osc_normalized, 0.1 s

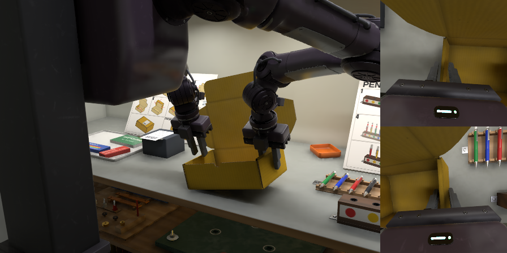R 489 -125 894, 36 1 -93, 2 -100 0, 25. L 485 106 894, 37 0 -93, 0 -100 1, 24. Base. Camera -454 -544 1264, 79 57 -25, 58 -82 -5

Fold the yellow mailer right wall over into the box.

[0.004, -0.030, -0.021, -0.001, 0.081, 0.002, 0.56, 0.004, 0.030, -0.020, 0.001, 0.079, 0.004, 0.56, 0.000, 0.000, 0.000]
